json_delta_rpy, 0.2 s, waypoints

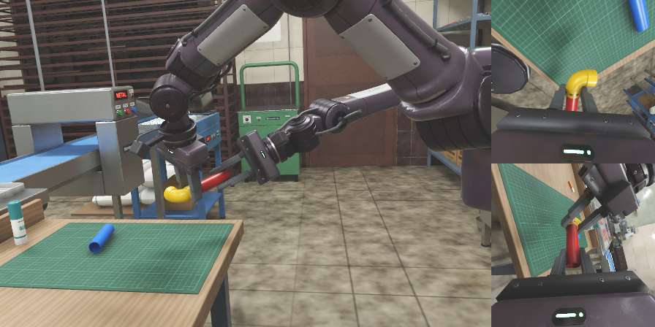R 513 369 117, 37 84 -39, 45 20 87, 24. L 502 444 109, 26 -23 -94, 96 13 23, 29. Camera -213 796 340, 80 -55 -22, -58 -81 -6

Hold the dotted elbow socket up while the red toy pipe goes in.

{"right": {"position": {"x": -1.8, "y": 11.2, "z": -1.8}, "rotation": {"roll": 0.1, "pitch": 0.0, "yaw": 0.0}, "grip": 0.00}, "left": {"position": {"x": -0.1, "y": -0.9, "z": 0.1}, "rotation": {"roll": -0.1, "pitch": 0.3, "yaw": -0.7}, "grip": 0.00}}
